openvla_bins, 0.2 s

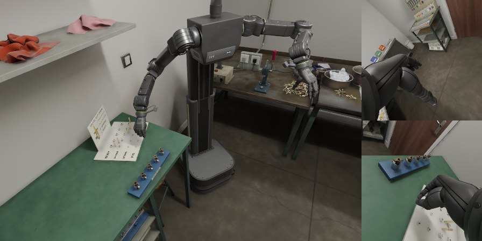R -213 88 1165, 7 77 64, -15 64 -75, 0, tips 12 33 104, 14 47 105, 5 37 61, -9 34 54, -18 33 49. L 612 -143 1001, 6 77 64, -44 -55 71, 81, tips 13 10 103, 18 -89 104, 3 -90 105, -11 -90 102, -24 -88 86. Base. Camera 880, -6 -77 -64

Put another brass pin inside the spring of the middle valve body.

137 150 97 127 117 120 0 128 128 128 128 128 128 128 128 128 128 128 128 128 128 128 128 128 128 128 128 128 255 128 128 128 128 128 128 128 128 128 128 128 128 128 128 128 128 128 128
